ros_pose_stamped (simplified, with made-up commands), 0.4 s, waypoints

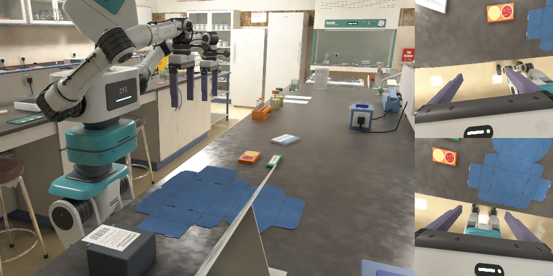R 370 47 295, 0 0 -100, 0 -100 0, 128. L 340 421 246, 0 0 -100, 0 -100 0, 128. Base. Camera 897 -1131 544, -33 90 -29, 94 34 0
right_pose: {position: {x: 0.3698, y: 0.0467, z: 0.2947}, orientation: {x: -1.000, y: 0.000, z: 0.000, w: 0.001}}
right_gripper: {position: 0.1280}
left_pose: {position: {x: 0.3403, y: 0.4206, z: 0.2464}, orientation: {x: -1.000, y: -0.001, z: 0.001, w: 0.001}}
left_gripper: {position: 0.1280}
base: {forward: 0.0000, left: 0.0000, turn_left: 0.000}

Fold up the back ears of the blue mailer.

right_pose: {position: {x: 0.3699, y: 0.0479, z: 0.2946}, orientation: {x: -1.000, y: 0.000, z: 0.000, w: 0.000}}
left_pose: {position: {x: 0.3391, y: 0.4214, z: 0.2465}, orientation: {x: -1.000, y: -0.001, z: 0.000, w: 0.000}}
base: {forward: -0.0003, left: 0.0000, turn_left: -0.038}
